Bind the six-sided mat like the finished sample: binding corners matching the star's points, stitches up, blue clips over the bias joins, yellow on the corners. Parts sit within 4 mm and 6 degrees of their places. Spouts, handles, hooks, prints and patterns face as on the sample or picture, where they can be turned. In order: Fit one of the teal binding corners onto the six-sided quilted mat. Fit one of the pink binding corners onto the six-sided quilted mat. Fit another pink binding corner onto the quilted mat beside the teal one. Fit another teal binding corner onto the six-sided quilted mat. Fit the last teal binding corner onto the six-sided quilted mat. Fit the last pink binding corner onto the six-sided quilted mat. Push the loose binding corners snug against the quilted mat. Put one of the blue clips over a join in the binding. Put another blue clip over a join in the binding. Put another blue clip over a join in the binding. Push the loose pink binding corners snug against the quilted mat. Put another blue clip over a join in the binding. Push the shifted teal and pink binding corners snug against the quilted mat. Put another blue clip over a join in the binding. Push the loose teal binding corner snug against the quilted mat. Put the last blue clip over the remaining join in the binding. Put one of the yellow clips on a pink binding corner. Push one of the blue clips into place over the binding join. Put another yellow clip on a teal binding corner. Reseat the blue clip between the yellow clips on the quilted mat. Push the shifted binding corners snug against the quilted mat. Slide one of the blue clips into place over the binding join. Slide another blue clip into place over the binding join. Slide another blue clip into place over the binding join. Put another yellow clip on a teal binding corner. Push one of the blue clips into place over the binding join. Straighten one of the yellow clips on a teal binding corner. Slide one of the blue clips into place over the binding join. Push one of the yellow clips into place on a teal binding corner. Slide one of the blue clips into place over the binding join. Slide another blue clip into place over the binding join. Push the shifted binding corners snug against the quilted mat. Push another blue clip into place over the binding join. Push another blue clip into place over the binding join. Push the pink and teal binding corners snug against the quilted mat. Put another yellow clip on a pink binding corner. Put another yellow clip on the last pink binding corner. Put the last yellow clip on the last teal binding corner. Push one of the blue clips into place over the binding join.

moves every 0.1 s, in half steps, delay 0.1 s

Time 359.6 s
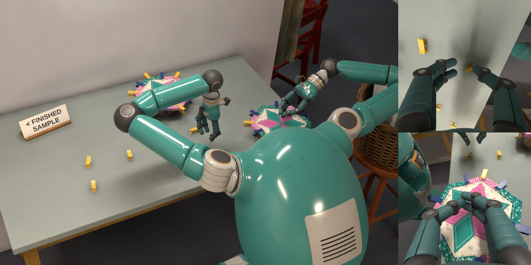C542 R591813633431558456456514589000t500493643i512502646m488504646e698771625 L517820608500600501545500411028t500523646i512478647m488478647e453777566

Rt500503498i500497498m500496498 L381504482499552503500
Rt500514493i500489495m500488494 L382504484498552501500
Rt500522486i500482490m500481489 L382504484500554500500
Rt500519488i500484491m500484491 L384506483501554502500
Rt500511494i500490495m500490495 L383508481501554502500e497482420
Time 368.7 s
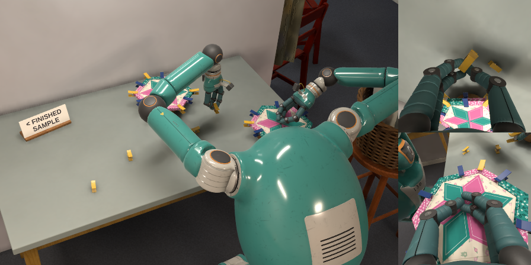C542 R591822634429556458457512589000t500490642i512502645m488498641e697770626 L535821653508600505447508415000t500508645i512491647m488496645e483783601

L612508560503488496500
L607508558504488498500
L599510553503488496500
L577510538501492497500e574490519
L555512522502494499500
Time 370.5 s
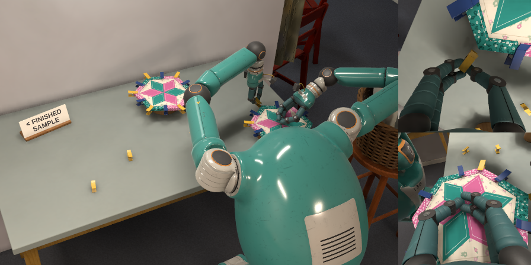C542 R591822634429556458457512589000t500489642i512501645m488497641e697770626 L570826667510599507459511409000t500508645i512491647m488496645e512782612

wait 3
L505502497499502498500
L509504491499504498500
L511504487
L514502483
Rt500500501 L516500480
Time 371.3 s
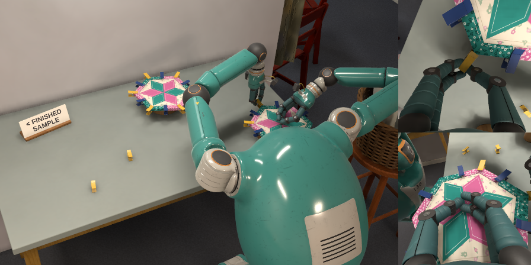C542 R591822634429556458457512589000t500489642i512501645m488497641e697770626 L572826664511599507458511410000t500508645i512491647m488496645e511783612

L517500477
Rm500510506 L517502477
L521502475
L515502485
hold
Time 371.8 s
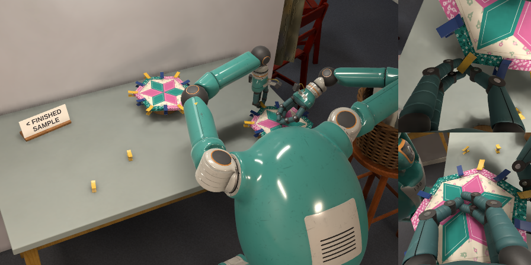C542 R591822634429557458457513589000t500489643i512501645m488496640e697770626 L574826660511599507458511410000t500506645i512490648m488496645e509783611

L511502492
hold
hold
hold
hold
L505502497497500499500i500512495m500502499
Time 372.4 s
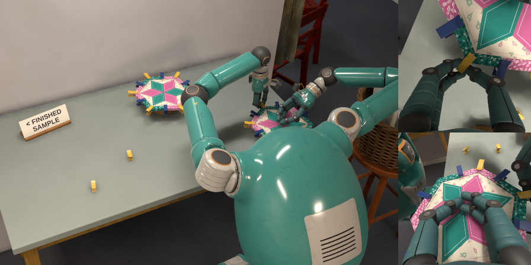C542 R591822634429557458457513589000t500488643i512501645m488496640e697770626 L574826660511599507458511410000t500506645i512489648m488496645e509783611

L498502501497498499500t500497499i500513495m500503499
L496502502499496498500i500513495
L498502501499496498500i500513495
Lt500496498
L501502502
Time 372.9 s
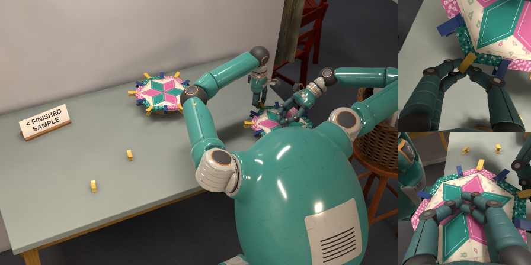C542 R591822634429557458457513589000t500488643i512501645m488496640e697770626 L573826660512599507461511409000t500507645i512490647m488497645e508784611

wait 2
L501502502t500498499i500506497m500501499
Lt500499500i500500501m500499500
Lt500502500i500498500m500498500
Lt500503500i500497500m500497500
Lt500505500i500496499m500496500
Lt500509500i500493499m500491501
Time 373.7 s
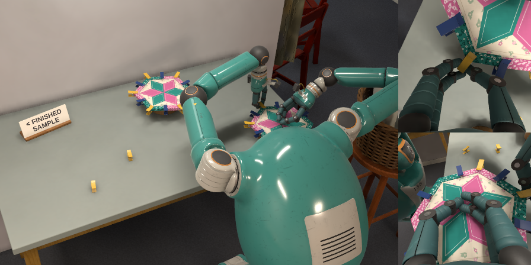C542 R591822634429557458457513589000t500488643i512501645m488496640e697770626 L573826660512599507461511409000t500509645i512488648m488495645e508784611

Lt500515500i500488499m500485501
Rt500501499 Lt500511500i500492499m500486501
Li500495500m500490501
Li500499500
Rt500501500 L500502504
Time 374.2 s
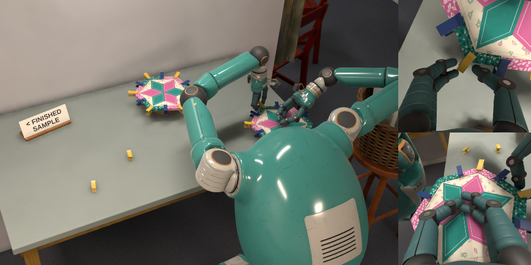C542 R591822634429557458457513589000t500489643i512501645m488496640e697770626 L573826660512599507461511409026t500522645i512478646m488481646e508784611

hold
L498502508
L492500515
L487496525
L484488529
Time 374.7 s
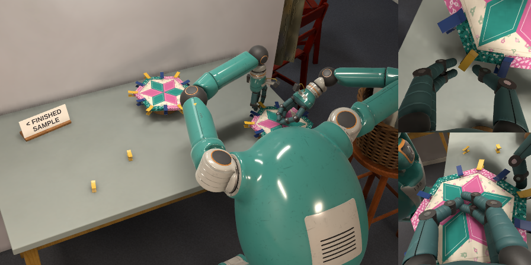C542 R591822634429557458457513589000t500489643i512501645m488496640e697770626 L572826662512599507461511409027t500523645i512478647m488479646e509784611

L485476522499496503500
L485462506497490504500
L478466485496480505500
L466486466492468507500e466486491
L456510453490460510500e455498488
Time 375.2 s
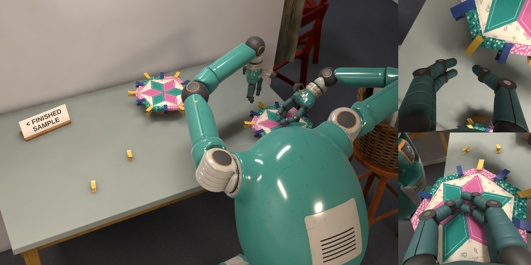C542 R591822634429557458457513589000t500489643i512501645m488496640e697770626 L566818663509599505471508405027t500523645i512478647m488479646e506779611

L454522452490456510500e455500488
L463528456491462509500e458494486
L477526467493472508500e475494491
L497520477496484505500e492496498
L513516486
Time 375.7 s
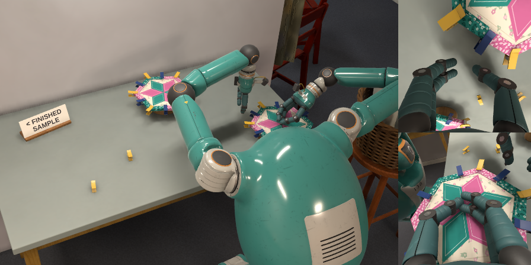C542 R591822634429557458457513589000t500489643i512501645m488496640e697770626 L556824651500600500502500400027t500523645i512478647m488479646e497778608

L517512493
hold
hold
hold
L511500499500498500500
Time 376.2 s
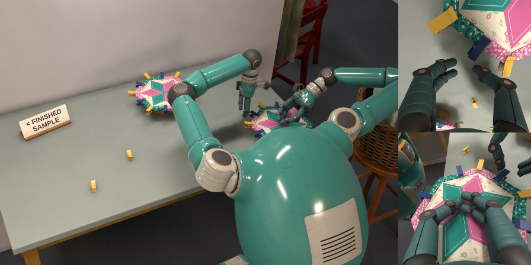C542 R591822634429557458457513589000t500489643i512501645m488496640e697770626 L559826649499600500503500400027t500523645i512478647m488479646e498779608

L519498494
Rt500500499 L523498492
Rt500500499 L520500491
Rt500500499 L519502492
Rt500501500 L515502494
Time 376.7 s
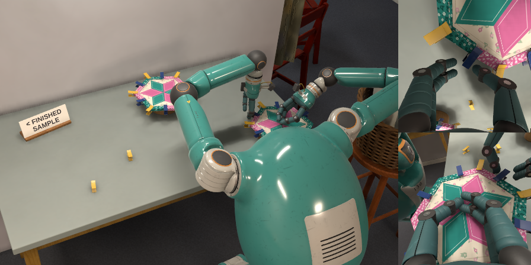C542 R591822634429557458457513589000t500488643i512501645m488496640e697770626 L563825647499600500504500400027t500523645i512478647m488479646e501779609

L510502497
hold
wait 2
Lt500497501i500504500m500504500
Li500505500
Lt500496500i500505500m500504500
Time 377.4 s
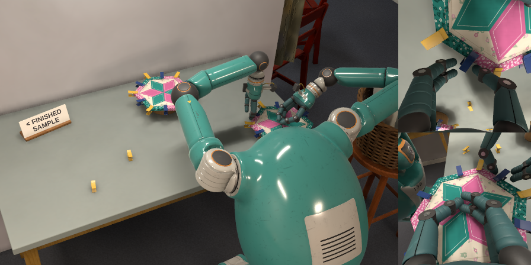C542 R591822634429557458457513589000t500489643i512501645m488496640e697770626 L564825646500600500504500400025t500521645i512479647m488480646e501779609

L502500504t500495500i500505500m500504500
Lt500495500i500505500m500504500
Lt500495500i500505500m500504500
Lt500495500i500505500m500504500
Lt500495500i500505500m500504500
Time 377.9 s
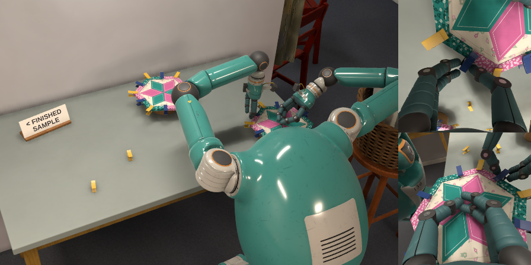C542 R591822634429557458457513589000t500489643i512501645m488496640e697770626 L565825646500600500504500400011t500515646i512486647m488486646e501779609

Lt500495500i500505500m500504500
Lt500495500i500505500m500505500
Lt500499500i500501500m500505500
Lm500505500
Lm500505500
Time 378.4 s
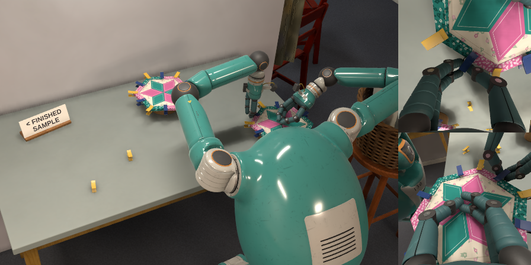C542 R591822634429557458457513589000t500489643i512501645m488496640e697770626 L565825646500600500504500400003t500511646i512490647m488492647e501779609

Rt500501500 Lt500495498i500505498m500501499
Rt500501500 Lt500492497i500506498m500501498
Rt500501500
Rt500500499 Li500507498
Rt500500499 Lt500495498
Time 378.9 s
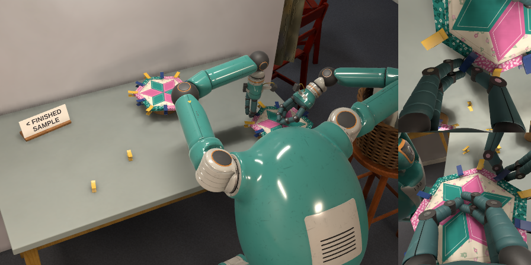C542 R591822634429557458457513589000t500489643i512501645m488496640e697770626 L564825646500600500504500400000t500509645i512490647m488495645e501779609

Rt500500499
Rt500500501
Lt500493497i500508496m500501500
Rt500501500 L503502501500498500500t500492497i500509496m500502500
L503502501500496500500i500510496m500503499
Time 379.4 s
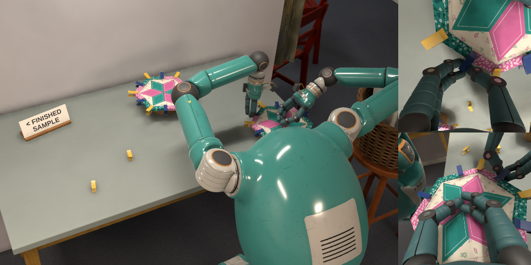C542 R591822634429557458457513589000t500488643i512501645m488496640e697770626 L565825646500600500505500400000t500508645i512490647m488496645e501779609

L503502501498494501500
L504500500498494501500
L505500502498494501500
hold
L504502500499498498500
